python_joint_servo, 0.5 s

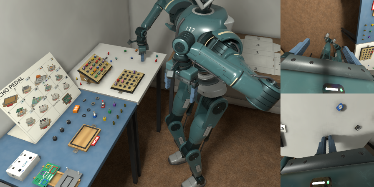R joints 81 106 -125 123 -115 54 37, 199 -450 868, 0 0 -100, -21 -98 0, 9. L joints 125 83 -92 127 -66 112 -105, 292 338 1209, 0 0 -100, 43 -90 0, 110. Torso joints 487. Base. Camera 628 986 1817, -20 -74 -65, -95 30 -4
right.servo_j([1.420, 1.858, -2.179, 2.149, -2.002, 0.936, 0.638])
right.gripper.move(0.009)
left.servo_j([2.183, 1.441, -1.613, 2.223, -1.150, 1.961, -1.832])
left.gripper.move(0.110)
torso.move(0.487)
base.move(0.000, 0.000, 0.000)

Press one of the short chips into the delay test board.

right.servo_j([1.458, 1.736, -2.129, 2.272, -2.030, 1.062, 1.013])
right.gripper.move(0.000)
left.servo_j([2.182, 1.440, -1.614, 2.222, -1.150, 1.961, -1.833])
